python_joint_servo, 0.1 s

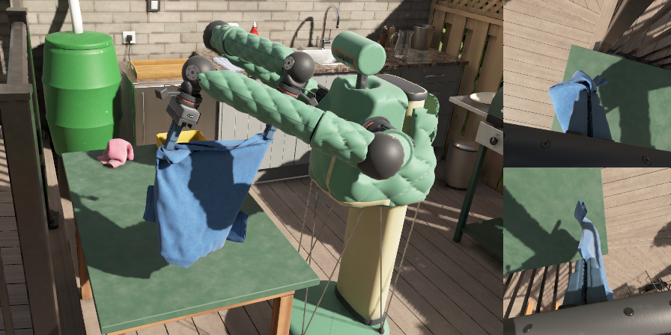R joints 122 2 -85 99 -80 94 -82, 577 281 1288, 38 0 -92, 0 100 0, 3. L joints 118 46 -95 92 -87 88 -135, 872 281 1288, 38 0 -92, 0 -100 0, 3. Torso joints 620. Base. Camera 1232 1521 1856, -40 -81 -44, -91 41 7
right.servo_j([2.129, 0.032, -1.477, 1.726, -1.402, 1.640, -1.430])
right.gripper.move(0.003)
left.servo_j([2.055, 0.803, -1.658, 1.605, -1.520, 1.542, -2.348])
left.gripper.move(0.003)
torso.move(0.620)
base.move(0.000, 0.000, 0.000)

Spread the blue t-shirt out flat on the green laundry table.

right.servo_j([2.081, 0.071, -1.492, 1.794, -1.416, 1.597, -1.394])
right.gripper.move(0.006)
left.servo_j([2.026, 0.788, -1.679, 1.630, -1.529, 1.534, -2.315])
left.gripper.move(0.001)
torso.move(0.622)
